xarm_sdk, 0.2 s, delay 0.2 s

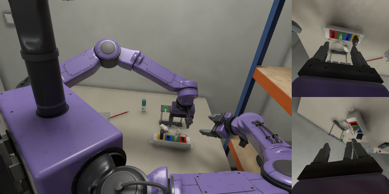R 620 -123 964, 23 79 -57, -86 -10 -49, 70. L 562 -16 934, 19 17 -97, -66 75 0, 70. Base. Camera -55 -405 1468, 62 62 -49, 73 -68 6
right.set_servo_cartesian([619.9, -123.3, 964.2, -138.9, 41.3, -53.4])
right.set_gripper_position(632)
left.set_servo_cartesian([561.8, -15.8, 934.0, 179.7, 14.9, -139.0])
left.set_gripper_position(632)
base.move(0.0, 0.0, 0.0)

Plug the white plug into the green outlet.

right.set_servo_cartesian([620.0, -123.4, 964.1, -139.2, 41.4, -53.6])
left.set_servo_cartesian([558.3, -18.7, 956.0, 179.4, 14.8, -138.9])
base.move(0.3, 0.0, 0.0)
